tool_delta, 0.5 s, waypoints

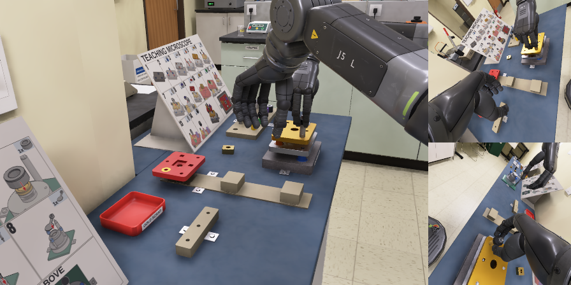R 207 310 849, 1 100 0, -45 1 -89, 19, tips 15 29 124, 24 62 125, 6 64 125, -10 40 63, -21 39 57. L 91 236 621, 0 100 0, 39 0 -92, 36, tips 15 -21 124, 21 -72 125, 4 -72 125, -13 -73 121, -27 -75 109. Base. Camera 439, -1 40 92, 100 2 0

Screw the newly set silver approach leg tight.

R499502499499500598483t502512497i499494497m500493498r500500495l500501496 L499500500500500500499t500500500i500500500m500500500r500500500l500500500 B500500500
